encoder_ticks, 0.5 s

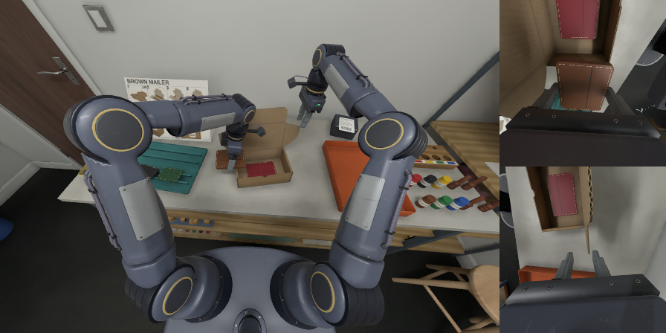R joints -2 47 19 42 -27 97 -86, 607 -182 231, -2 10 -99, 99 16 0, 36. L joints -22 35 7 87 -34 77 -42, 474 97 149, 1 22 -97, -99 -11 -3, 89. Torso joints 422. Base. Camera 48 3 649, 61 3 -79, 4 -100 0
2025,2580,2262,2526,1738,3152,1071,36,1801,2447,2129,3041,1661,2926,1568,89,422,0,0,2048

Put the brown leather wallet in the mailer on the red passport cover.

2025,2579,2262,2527,1738,3151,1071,36,1707,2663,2129,2854,1675,2938,1694,78,422,0,0,2048
